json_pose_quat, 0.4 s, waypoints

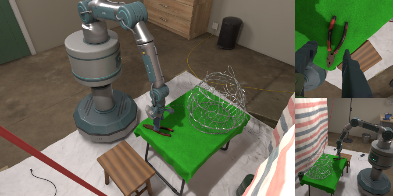R 435 -446 482, -2 -8 -100, -26 -96 8, 70. Camera 431 -1205 1394, -5 74 -67, 100 6 0
{"arm": {"position": [0.435, -0.446, 0.482], "rotation": [0.041, 0.990, -0.134, -0.007], "gripper": 0.070}}

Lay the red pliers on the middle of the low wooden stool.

{"arm": {"position": [0.435, -0.446, 0.432], "rotation": [0.046, 0.989, -0.142, -0.007]}}
